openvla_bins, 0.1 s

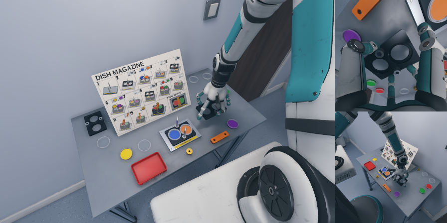R 212 -25 796, 0 62 79, -48 -69 54, 89, tips 0 -54 146, 90 -29 145, 30 42 146, -30 43 146, -89 -29 145. Base. Camera 687, 0 -62 -78

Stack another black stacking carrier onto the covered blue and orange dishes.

113 131 115 128 128 128 120 128 128 128 128 128 128 128 128 128 128 128 128 128 128 128 128 128 128
